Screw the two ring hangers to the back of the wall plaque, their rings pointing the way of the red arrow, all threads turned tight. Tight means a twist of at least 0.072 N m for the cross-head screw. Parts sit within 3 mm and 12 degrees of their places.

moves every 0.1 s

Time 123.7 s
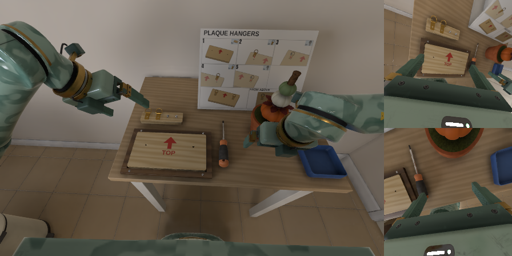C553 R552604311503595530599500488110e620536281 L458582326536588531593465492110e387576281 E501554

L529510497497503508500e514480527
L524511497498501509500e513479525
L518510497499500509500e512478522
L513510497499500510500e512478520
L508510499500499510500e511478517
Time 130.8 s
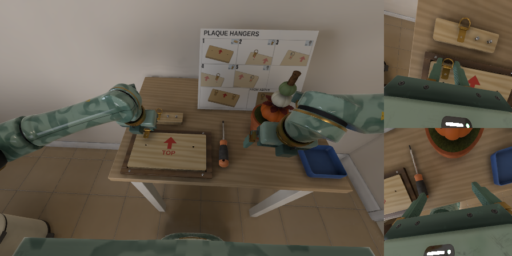C553 R552603311503595530599500488110e620536281 L459622339503594535600500493028e392573288 E501554

L500501491500499500500
L500502486
L500503484500499500500
L499505486
L499506490
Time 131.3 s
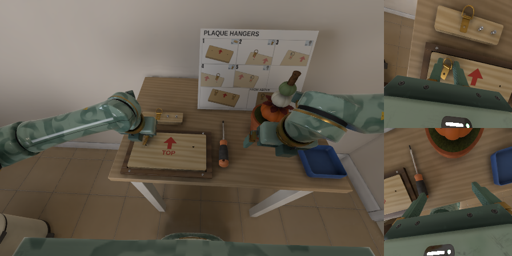C553 R552603311503595530599500488110e620536281 L459623333502594535600500495025e390574286 E501554

L500506495
L500504498
hold
hold
hold
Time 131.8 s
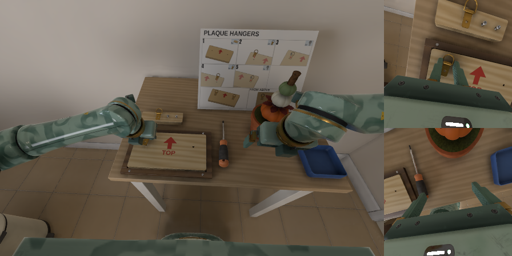C553 R552603311503595530599500488110e620536281 L458625331502594535600500495025e390574285 E501554

hold
L500496500
L500492500500501500510
L499491500498504500500
L499492500496507501500
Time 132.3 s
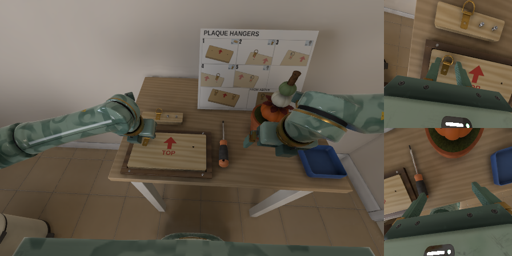C553 R552603311503595530599500488110e620536281 L458622332503594534600500492035e389573286 E501554

L499494500497506501500
L500496500498504500500
hold
hold
hold
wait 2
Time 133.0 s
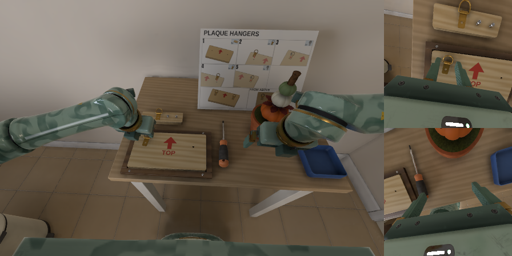C553 R552603311503595530599500488110e620536281 L458621332504595530599500486035e389571286 E501554

L500502501500501500500
L500505502500502500500
L501508503500502500500
L501509503
L500508502
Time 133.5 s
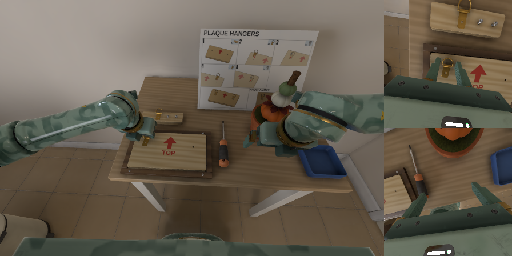C553 R552603311503595530599500488110e620536281 L458624333505595530599500483035e390573286 E501554

L500506501
hold
hold
hold
L500500499500500500490
hold
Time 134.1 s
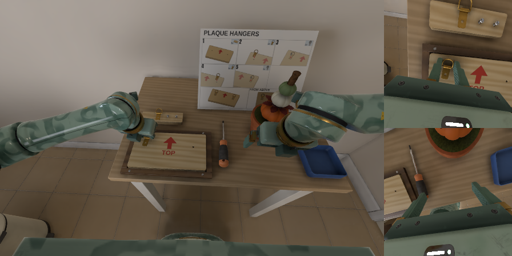C553 R552603311503595530599500488110e620536281 L459625333505595530599500483028e390574286 E501554

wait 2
L499498500
L499493501
L501490506500497500500
L502490513500493500500
L501493516500493500500
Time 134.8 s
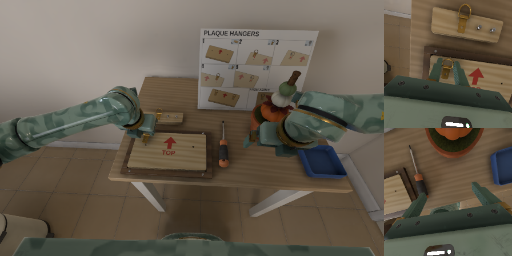C553 R552603311503595530599500488110e620536281 L459622336504595530599500488028e391572288 E501554

L501496512500494500500
L500498507
hold
L500499500
hold
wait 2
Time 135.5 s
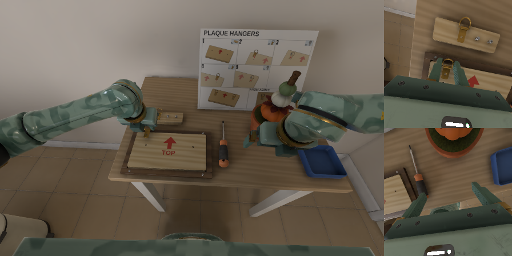C553 R552603311503595530599500488110e620536281 L459621340502595530600500493028e393572290 E501554

L500500495
L500501490
L500502486
L499503484
L499505486
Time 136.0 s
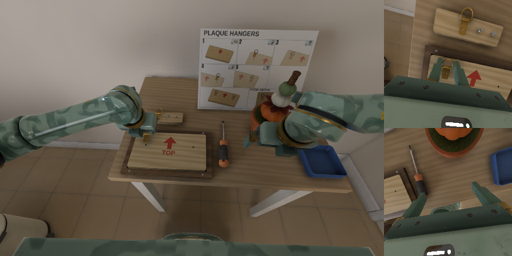C553 R552603311503595530599500488110e620536281 L459622334502595530600500493028e391572288 E501554

L500506489
L500506494
L500505498
hold
hold
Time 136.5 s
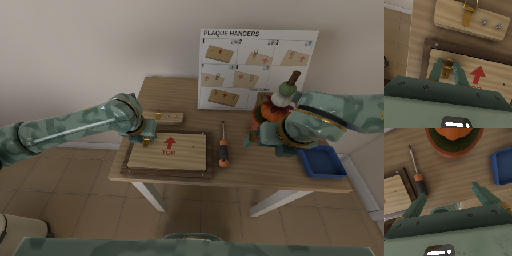C553 R552603311503595530599500488110e620536281 L459625332502595530600500493028e391573286 E501554

hold
L500500499500499500509
hold
L500500500500500500500
L500499500
hold
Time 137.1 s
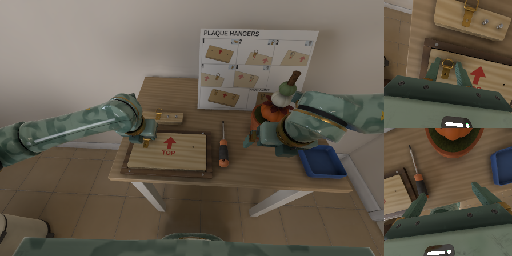C553 R552603311503595530599500488110e620536281 L459625332502595530600500494037e391574286 E501554

hold
hold
L500494500
L500488501500500500485
L504479506498500500500
L509476513495500500500
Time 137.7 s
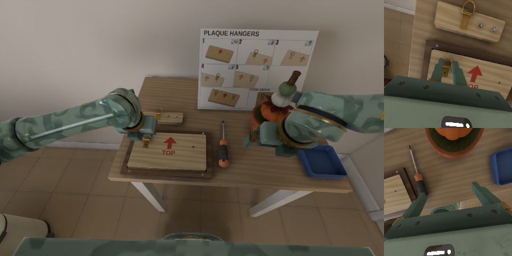C553 R552603311503595530599500488110e620536281 L459620333502596529600500494022e391571289 E501554

L517485525491500501500
L523498534488500501500
L524504537487500501500
L522504534488500500500
L518504528490500500500
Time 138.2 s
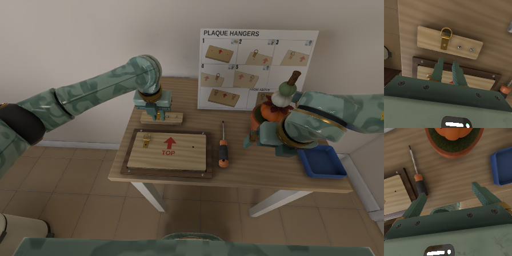C553 R552603311503595530599500488110e620536281 L470618349500600508600500494022e411567302 E501554

L514503522493500500500
L510502515496500500500
L506501508498500501500
hold
L500500501500500500500
